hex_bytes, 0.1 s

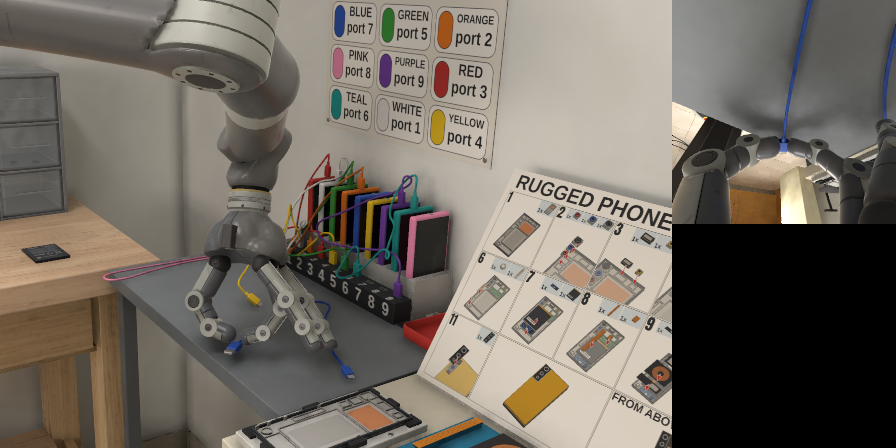R -114 451 937, -3 92 -39, 95 -9 -29, 7, tips 0 -17 158, 30 118 162, 0 14 160, -30 118 163. Base. Camera 473, 1 29 96, 100 -4 0

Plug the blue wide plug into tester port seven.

7EF8057D8800800800FFF8008008008007EC80A8007F27FA8007EA80E800800800
